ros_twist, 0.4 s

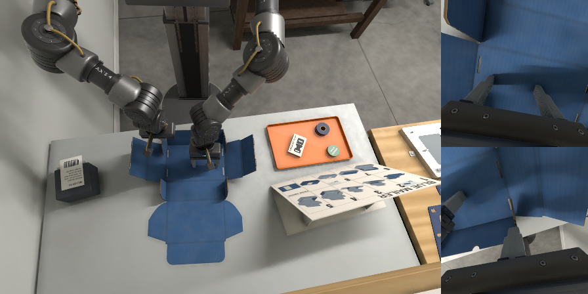R 519 -68 97, -13 0 -99, -1 -100 0, 0. L 598 87 17, 22 0 -98, -1 -100 0, 80. Base. Camera 862 101 910, -35 5 -94, 2 100 4

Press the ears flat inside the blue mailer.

right_twist: {linear: {x: 0.037, y: 0.001, z: -0.022}, angular: {x: 0.00, y: 0.07, z: -0.01}}
right_gripper: {position: 0.000}
left_twist: {linear: {x: 0.000, y: 0.000, z: 0.000}, angular: {x: 0.00, y: 0.00, z: 0.00}}
left_gripper: {position: 0.080}
cmd_vel: {linear: {x: 0.000, y: 0.000}, angular: {z: 0.000}}
